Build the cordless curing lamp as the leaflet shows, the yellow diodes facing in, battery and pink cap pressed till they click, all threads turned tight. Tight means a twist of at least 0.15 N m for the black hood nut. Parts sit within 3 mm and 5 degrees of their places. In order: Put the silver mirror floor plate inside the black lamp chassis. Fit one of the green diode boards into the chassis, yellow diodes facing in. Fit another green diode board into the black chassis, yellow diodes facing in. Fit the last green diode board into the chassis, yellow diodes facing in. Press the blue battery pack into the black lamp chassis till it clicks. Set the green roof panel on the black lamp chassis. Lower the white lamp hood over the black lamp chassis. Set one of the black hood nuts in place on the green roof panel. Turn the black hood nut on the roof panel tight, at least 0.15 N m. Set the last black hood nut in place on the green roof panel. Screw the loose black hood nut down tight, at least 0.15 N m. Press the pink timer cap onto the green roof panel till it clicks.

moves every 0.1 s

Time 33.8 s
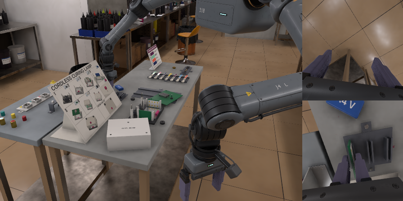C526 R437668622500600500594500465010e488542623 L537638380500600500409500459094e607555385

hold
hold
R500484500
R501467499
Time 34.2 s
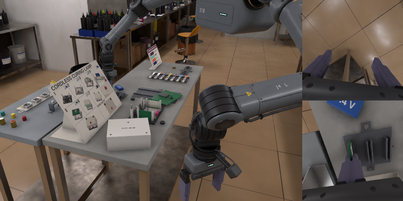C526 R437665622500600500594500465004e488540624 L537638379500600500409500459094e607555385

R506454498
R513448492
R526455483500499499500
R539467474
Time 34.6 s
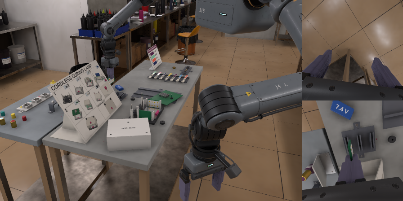C526 R443644618500600501594501466004e496526637 L537638380500600500409500459094e607555385

R548483468
R550494465499499500500
R549500461
R545500457
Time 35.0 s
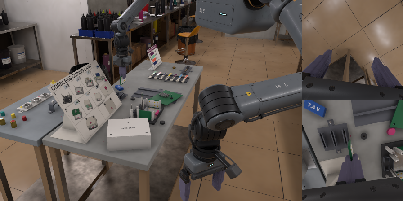C526 R464640602499600500594501467004e503521642 L537638380500600500409500459094e607555385

R540500453500500499500
R535500450500499499500e483510487
R531501447e477514481
R527501446
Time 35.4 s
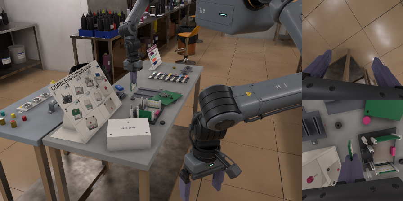C526 R480640580500600500595500468004e497526637 L537638380500600500409500458094e607555385

R525510451
R519519460500499500500
R511524476
R504524491
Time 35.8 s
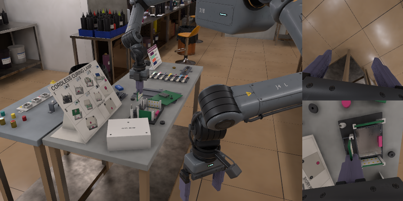C526 R488647563500600501595500469004e488536626 L537638379500600500409500459094e607555385

R501515499
R500505500
hold
hold
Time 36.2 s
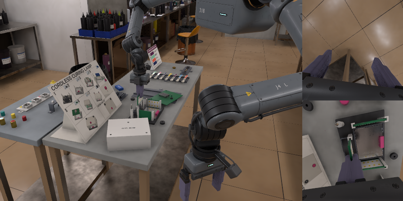C526 R488651563500600500595500469004e488539624 L537638380500600500409500459094e607555385

R500502501
R500504501
R500504500
R500503500
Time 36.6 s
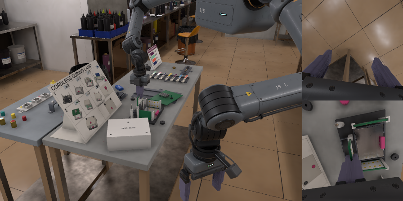C526 R488652563500600500595500469004e487539624 L537638380500600500409500459094e607555385

R500503500
R500503500
hold
R500501500
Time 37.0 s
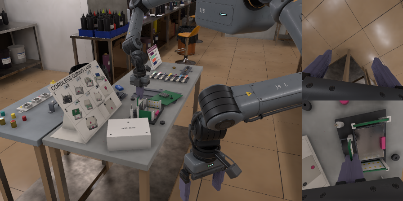C526 R488653563500600500595500469004e488540624 L537638380500600500409500459094e607555385

hold
hold
R500510500
R500520500
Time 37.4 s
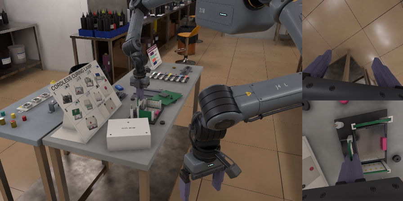C526 R488657563500600501595500469004e487541623 L537638380500600500409500459094e607555385

R500523499
R500521500
R500516500
R500511500e498504495
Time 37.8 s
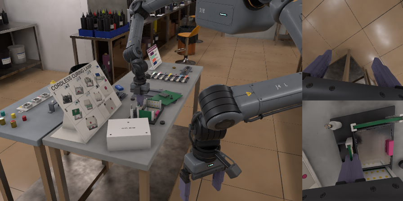C526 R488665563500600501595500469004e487545620 L537638380500600500409500459094e607555385

hold
R500501500
hold
hold
R500500500500500500514
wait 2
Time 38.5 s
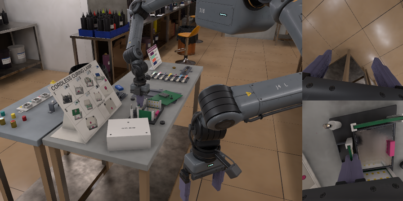C526 R488666563500600501595500469007e487546619 L537638380500600500409500459094e607555385

hold
hold
hold
R500492500
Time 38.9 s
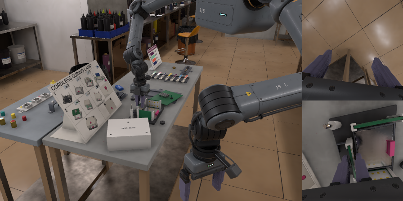C526 R488665563500600501595500469018e487546619 L537638380500600500409500459094e607555385

R500479501
R496467509497503501540
R492461521493508502540
R487466534491511503540
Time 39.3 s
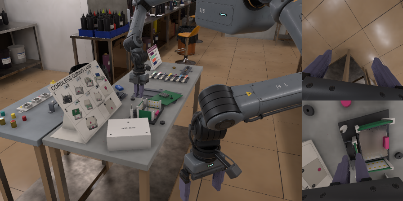C526 R486651569497600494592500461018e492536630 L537638380500600500409500459094e607555385

R484481545491511504540
R482492551492510504540
R480497553492509504540
R480499553492509504540
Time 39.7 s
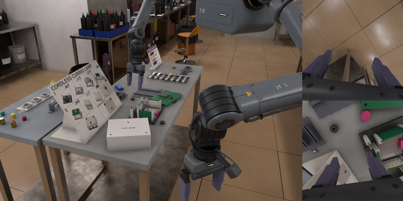C526 R478647591489598483585500448070e507522644 L537638380500600500409500459094e607555385

R481500554493509505527
R480500554493509505500
R480500554493509505500
R480499554494509505500
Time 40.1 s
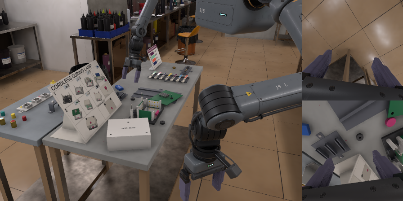C526 R469647615479594475577500436090e515514649 L537638380500600500409500459094e607555385

R481499554494509505500
R480500554494509506500
R480501554494509507500
R481507550494510507500
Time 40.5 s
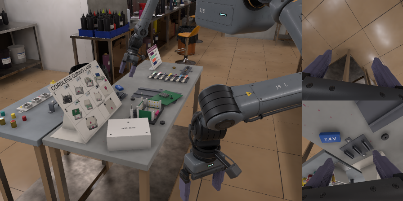C526 R462647636469590470569500428090e515514649 L537638380500600500409500459094e607555385

R483517545494511507500
R486526534495510507500
R490533521495509507500
R494534510496507505500
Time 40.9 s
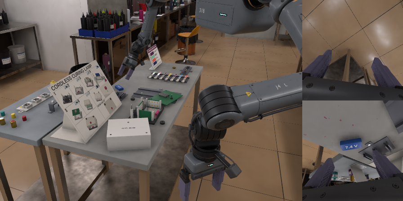C526 R455659653455583468557499418090e508532643 L537638380500600500409500459094e607555385

R499531502
R500522500500502502500
R500510500
hold
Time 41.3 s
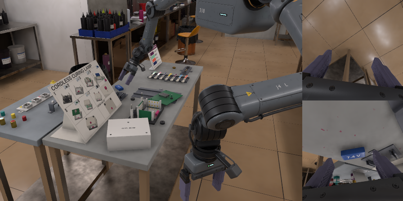C526 R455666653452582468555500417090e509546639 L537638380500600500409500459094e607555385

R499500500500500500500
hold
hold
hold
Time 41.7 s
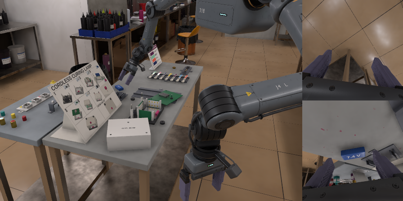C526 R455666653452582468555500417090e509546639 L537638380500600500409500459094e607555385

R496508497
R492515494
R492517492
R492515494501500500460e500522487
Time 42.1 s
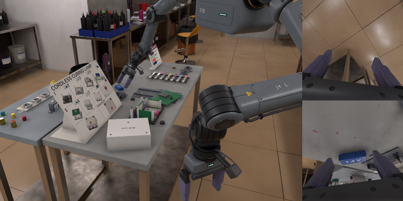C526 R452672651452582468555500417090e510553635 L537638380500600500409500459094e607555385

R494510497501500500460
R496505497500500500460
hold
hold
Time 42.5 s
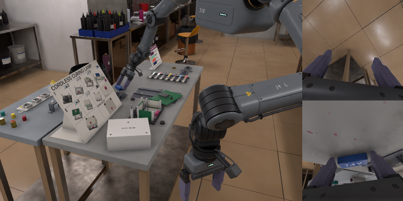C526 R451674650452582468555500417072e510557632 L537638380500600500409500459094e607555385

R500500501500500500460
R500500500500500500460
R500500500500500500490
R500500500500500500490
R500500500500500500490
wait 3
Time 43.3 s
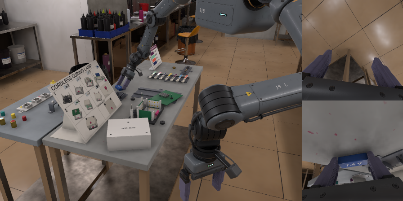C526 R451674650452582468555500417067e510557632 L537638380500600500409500459094e607555385

R499485500
R499472500501499499500
R499474503507493493500
R503486500512487485500e487454511
